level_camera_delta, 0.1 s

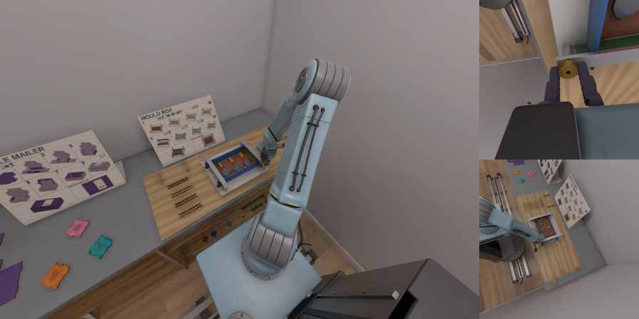R 144 653 539, 0 100 0, -59 0 81, 26. Base. Head -33 49. Camera 747, 0 76 65, 100 0 0

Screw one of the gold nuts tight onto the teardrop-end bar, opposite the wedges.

R499500499500512500494 B500500500 E500500
